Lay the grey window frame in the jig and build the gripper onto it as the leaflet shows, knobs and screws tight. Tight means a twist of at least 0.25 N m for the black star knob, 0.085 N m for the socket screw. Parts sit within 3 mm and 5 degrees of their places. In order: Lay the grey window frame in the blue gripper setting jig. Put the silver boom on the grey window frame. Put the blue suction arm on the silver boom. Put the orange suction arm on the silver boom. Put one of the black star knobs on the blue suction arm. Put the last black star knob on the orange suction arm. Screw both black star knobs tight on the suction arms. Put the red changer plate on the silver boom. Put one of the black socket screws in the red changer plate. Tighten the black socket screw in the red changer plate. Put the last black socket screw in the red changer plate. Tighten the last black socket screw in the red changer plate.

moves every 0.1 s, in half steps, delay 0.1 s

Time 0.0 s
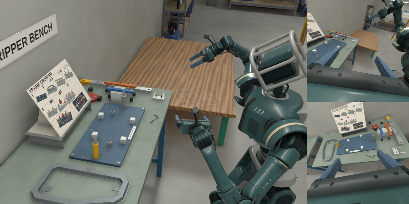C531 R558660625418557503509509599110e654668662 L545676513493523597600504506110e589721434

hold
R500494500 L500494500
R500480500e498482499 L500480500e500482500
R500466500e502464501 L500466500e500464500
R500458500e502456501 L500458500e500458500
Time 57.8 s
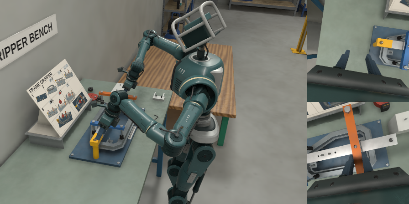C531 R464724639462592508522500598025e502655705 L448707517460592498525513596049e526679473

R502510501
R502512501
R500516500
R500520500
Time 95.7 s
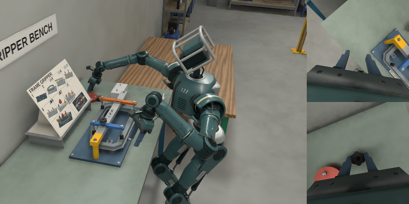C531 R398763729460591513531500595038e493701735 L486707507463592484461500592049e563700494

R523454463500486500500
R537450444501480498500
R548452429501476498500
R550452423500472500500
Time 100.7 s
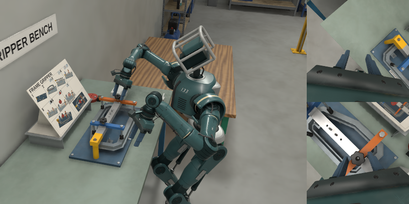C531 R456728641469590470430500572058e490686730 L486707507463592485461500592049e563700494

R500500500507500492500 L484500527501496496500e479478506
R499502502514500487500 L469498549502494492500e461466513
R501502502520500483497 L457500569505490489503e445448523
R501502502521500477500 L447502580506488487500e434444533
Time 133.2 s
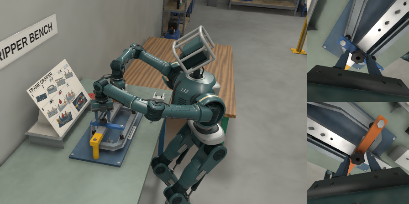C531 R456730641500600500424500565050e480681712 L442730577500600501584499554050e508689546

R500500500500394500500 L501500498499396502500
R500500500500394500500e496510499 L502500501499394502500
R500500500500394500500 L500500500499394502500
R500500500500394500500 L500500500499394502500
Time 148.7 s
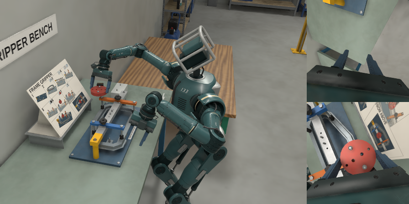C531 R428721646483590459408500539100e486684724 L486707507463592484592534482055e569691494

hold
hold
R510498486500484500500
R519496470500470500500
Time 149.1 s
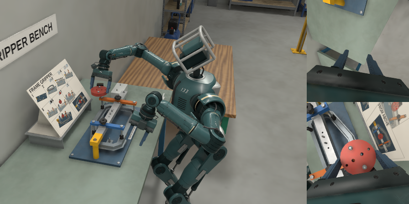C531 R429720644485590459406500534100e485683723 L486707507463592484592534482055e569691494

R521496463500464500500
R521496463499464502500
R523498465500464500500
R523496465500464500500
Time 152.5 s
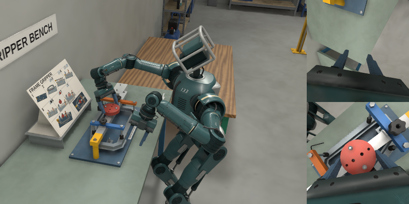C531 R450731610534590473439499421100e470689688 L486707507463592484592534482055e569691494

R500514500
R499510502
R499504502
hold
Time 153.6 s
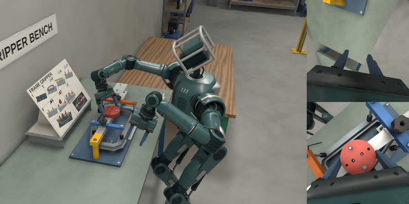C531 R450734609534590472439499421110e470691689 L486707507463592484592534482055e569691494

hold
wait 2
R500492500
R500484500e502484499
R500470500
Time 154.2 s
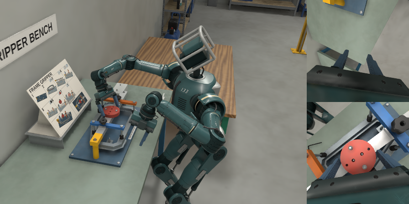C531 R450731609534590473439499421110e470689688 L486707507463592484592534482055e569691494

R500456500
R500448500
R500448500
R500460500
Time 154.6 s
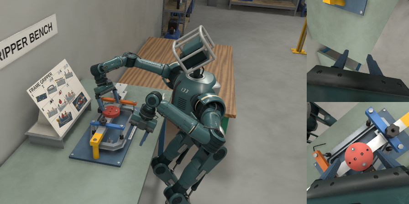C531 R450720609534590472439499421110e471685687 L487707507463592484592534482055e569691494

R500472500
R500486500
hold
hold
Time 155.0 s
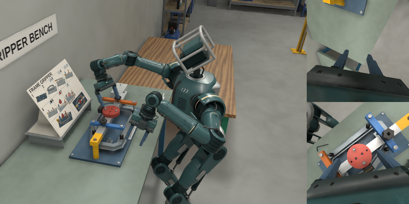C531 R450718610534590472439499421110e471683686 L486707507463592484592534482055e569691494

B500500499
B499500494
B496500485
B493499475
B490498464
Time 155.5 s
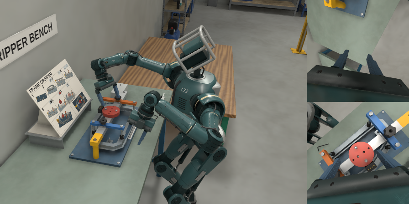C531 R450718615533590471436499423110e475683691 L483707511462592486591534478055e565691495

B488497455
B485497446
B483497439
B481498433
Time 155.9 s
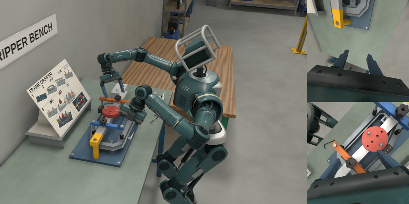C531 R456718639528590466424499435110e492683710 L471707531461592492587534464055e549691501

B480498428
B480497424
B479497422
B479497422
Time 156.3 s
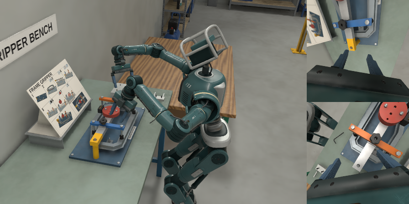C531 R472718673518590460410499457110e522683730 L459707565460592502575534443055e529690514

B479497423
B480497425
B481497429
B482497435
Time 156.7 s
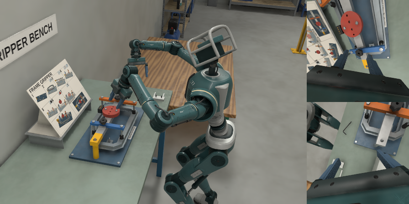C531 R493718699509590457402499478110e555683743 L456707596462592511560534427055e513690531

B484497441
B486498449
B488498457
B491498467
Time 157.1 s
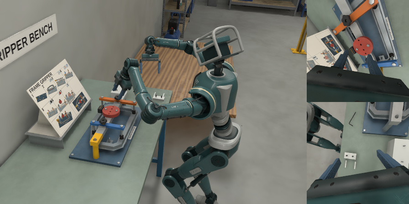C531 R511718713502590456400499493110e580683748 L459707617464592517548534419055e504690545

B494499477
B497499487
hold
hold
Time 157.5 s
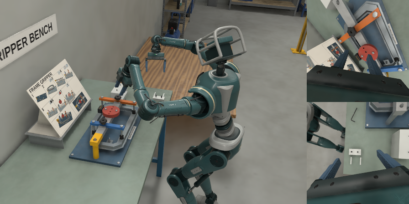C531 R515718716500590456400499496110e587683748 L459707622464592518545534418055e502690550

hold
hold
hold
R503498505500504500500 L500502513500496500500
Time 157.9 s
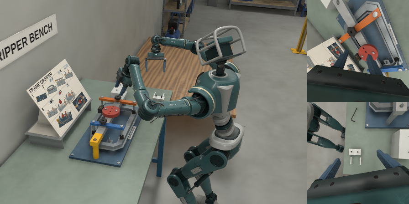C531 R514718716501590456400499496110e587683748 L459707622464592518545534418055e502691550

R507496511501510502500 L502506528499488498496
R514490523503520505500 L508512550497478495500
R522486532503528505500 L511516570498472493492
R525486536503532505500 L514522579498466493500
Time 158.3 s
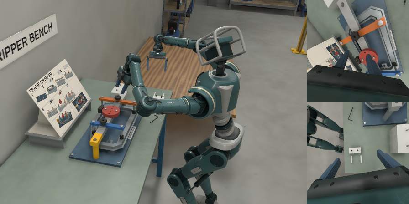C531 R518716721491591459401496513110e595682752 L461710634466593510561531427047e497688560

R526486539505534506500 L517524582498464493496
R525486541505534506500 L524524582498464493500
R527488541505534506500 L527524579500464492496e488480584
R527488541507534504500 L530526576500464492500e497472574
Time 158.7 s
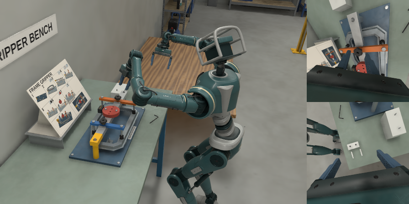C531 R524713730476591467408490538110e608681757 L466715652471596500581525447039e493685579

R528488540507534504500 L533526572500466492496e502470578
R528488540507534504500 L537528571502466492500
R527490541505534504500 L540528570504464493496
R527490541505534504500 L543530567504464493500
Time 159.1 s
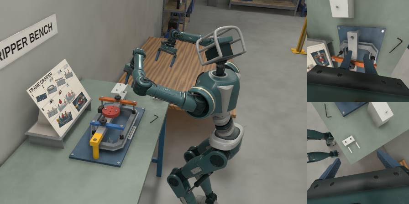C531 R530710739466592479422485561110e619680759 L475721668478597494594520471031e493681596

R529492542508534502500 L545532566502464492497
R529492542508534500500e542492500 L550532563504464493500
R529492542508534500500 L555534562507464492496
R529494542508534500500 L555534560506464493500
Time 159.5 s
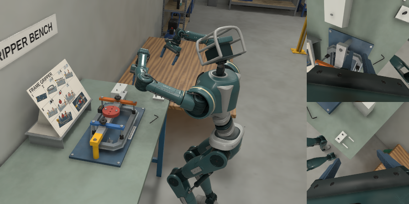C531 R536709747462592492438481576110e629680760 L485728680485598491599514495024e496684611

R529496542508534500500 L560536557506466493500
R531494543508534500500 L563538554506466493500
R531496543508534500500 L566538553506464493500
R531498543509534498500 L570538552508464494500
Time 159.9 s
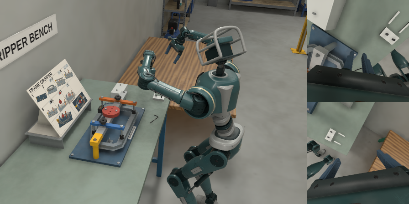C531 R543708756461592508460476588110e636681760 L499736692493599492597509522024e499689623

R533498543507534498500 L573540549508464494497
R532496541507532498500 L576540545509464497497
R527498535507528498500 L577542542509464497500
R520500525507522498500 L576542539507468496500
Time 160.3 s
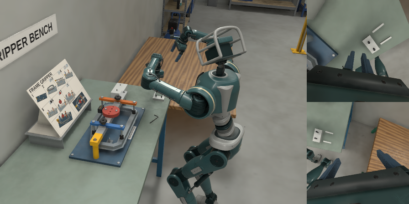C531 R550707765466592521482472594110e640682759 L516745702498600496587504549021e503693631

R512500516504514499500 L569542533507470496500
R506500508 L550538523507478498500
L528534512504488499500
R500500500 L511524505
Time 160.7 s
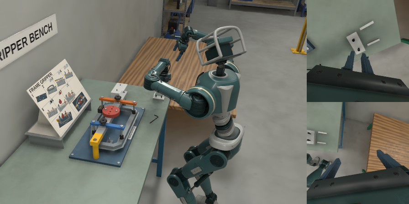C531 R552707767468591525488470595110e640682759 L528754708500600500578500563021e506698636

L504514501
L500506500
hold
hold
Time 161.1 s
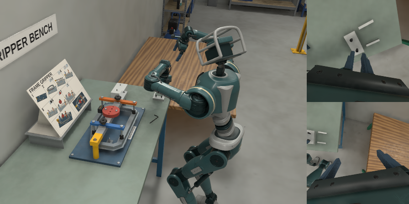C531 R552707767468591525488470595110e640682759 L528755708500600500578500563021e506699636

L500500500
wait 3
L498504499
L498508499
L496514501
L496520501500498500500
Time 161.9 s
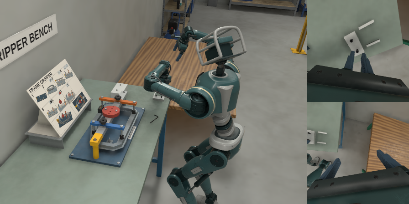C531 R552707767468591525488470595110e640682759 L527757708500600500578500563021e506700636

L498522501
L500520500
L500514500
L500508500
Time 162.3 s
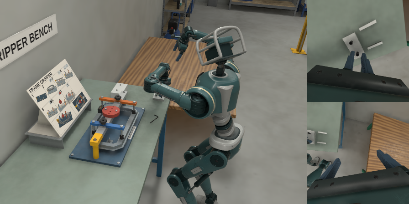C531 R552707767468591525488470595110e640682759 L527761708500600500577500563021e506702636

L500504500
hold
hold
L500500500500500500479
hold
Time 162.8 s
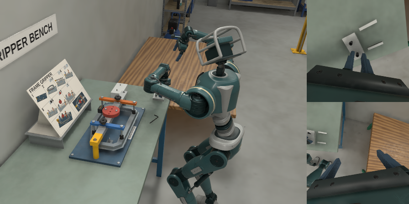C531 R552707767468591525488470595110e640682759 L527762708500600500577500563018e506702636

hold
hold
hold
hold
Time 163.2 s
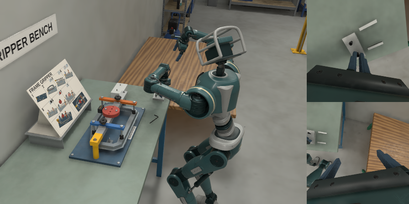C531 R552707767468591525488470595110e640682759 L527762708500600500577500563009e506702636

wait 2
L500490500
L499478498
L494462492500496500500e495472490
L487452481500492500500
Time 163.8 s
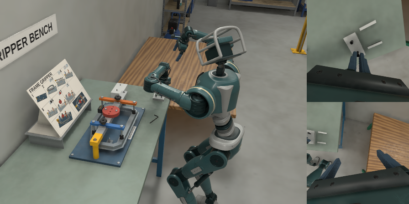C531 R552707767468591525488470595110e640682759 L526756707500600500576500565009e505699635

L470448460498482499500
L457450441498472499500
L448454428500466500500
L446458422500464500500
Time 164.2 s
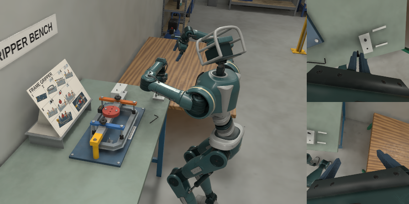C531 R552707767468591525488470595110e640682759 L516745693500600501560500580009e499693623

L444458421498464499500
L442460420498464499500
L444462421500464500500
L442462420500464500500
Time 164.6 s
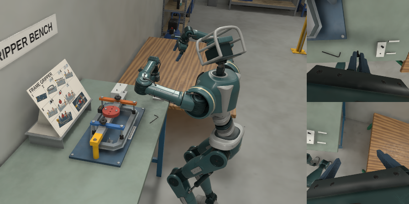C531 R552707767468591525488470595110e640682759 L504736676500600501536499593009e493689605

L444464423498464499500
L444464421498464499500
L444466421500464500500
L442466420500464500500
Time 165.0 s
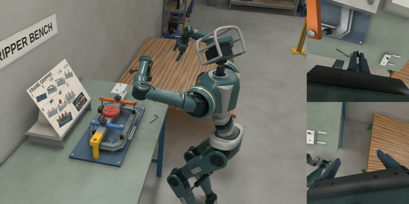C531 R552707767468591525488470595110e640682759 L492729661500600501513499599009e492687587

L442468420498464501500
L444470423498464501500
L444472423500464500500
L444476421500464500500e515496442
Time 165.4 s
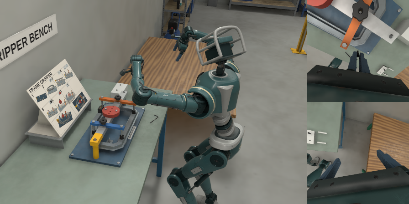C531 R552707767468591525488470595110e640682759 L480723643500600500485500599009e493686572

L444480421500464500500e515498448
L444484421498464501500e516500453
L444486423498464501500
L444488421500464500500
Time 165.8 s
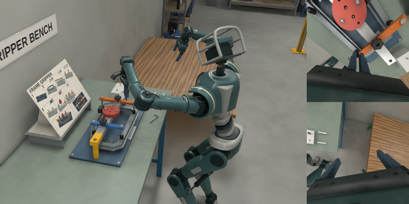C531 R552707767468591525488470595110e640682759 L467719626500600500458500591009e497686562

L442490420500464500500
L442492420499464502500
L445494425499464502500
L450496429500466500500
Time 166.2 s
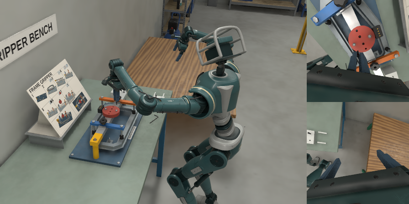C531 R552707767468591525488470595110e640682759 L454717608500600500435500576009e499688555

L462504445498476499500
L475512465498484501500
L488514484499492502500
L497512497
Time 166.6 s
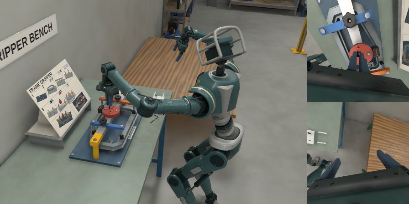C531 R552707767468591525488470595110e640682759 L448719600500600500425500566009e500689553

hold
L500502500
hold
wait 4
L500504500
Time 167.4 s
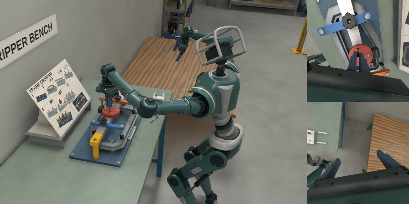C531 R552707767468591525488470595110e640682759 L448720600500600500425500566009e500689553

L498508499
L498512499
L498518499
L498520499
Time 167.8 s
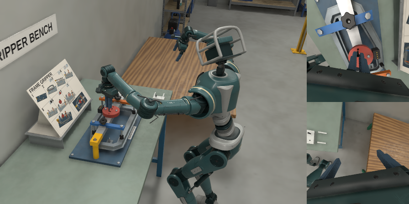C531 R552707767468591525488470595110e640682759 L448723600500600500425500566009e500690552

L498520499
L500520500
L502524501
L500524500
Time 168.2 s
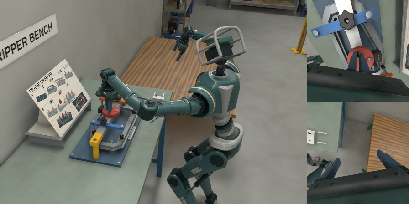C531 R552707767468591525488470595110e640682759 L448728600500600500425500566009e500692551

L500518500
L500512500
L500508500
hold
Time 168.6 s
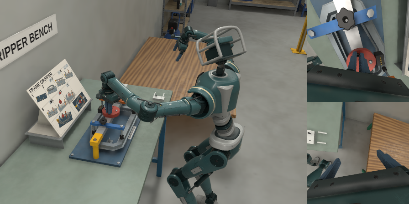C531 R552707767468591525488470595110e640682759 L448730599500600500425500566009e501693551

hold
L499504502501544498500e502494499
L499504502501586498500
L499504502501600498500
L499504502501600498500
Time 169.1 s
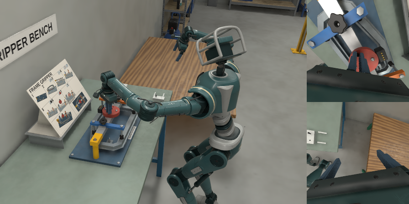C531 R552707767468591525488470595110e640682759 L448730599500600500457500590009e501693551

L499504502501602498500
L499504502500602500500
L499504502500602500500
L499504502501602498500
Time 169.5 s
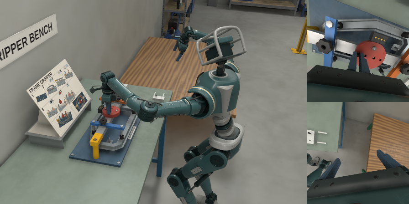C531 R552707767468591525488470595110e640682759 L448730599500600500531500595009e501693551

L499504504501604498500e499496502
L499504504501602498500
L499504504501602498500
L499504504501602498500
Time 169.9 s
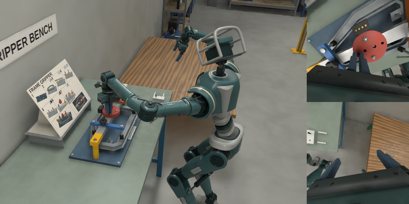C531 R552707767468591525488470595110e640682759 L448730599500600500593500538009e501693551

L499504504501602498500
L499504504501602498500
L499504504501602498500
L499504504501602498500e500498500
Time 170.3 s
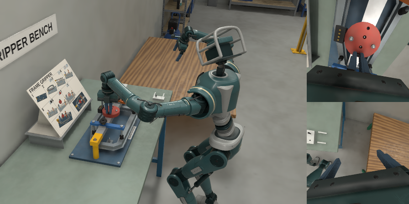C531 R552707767468591525488470595110e640682759 L448730599500600499596500472009e500694551

L501504504501602498500
L501504504501602498500
L501504504501604498500
L501504502501602496500
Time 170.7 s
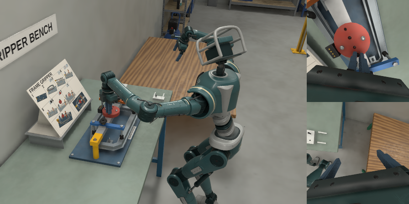C531 R552707767468591525488470595110e640682759 L448730599500600499541500409009e500694551

L501504502501602496500
L501504502501602498500e500496500
L501504502501602498500
L501504502501596498500
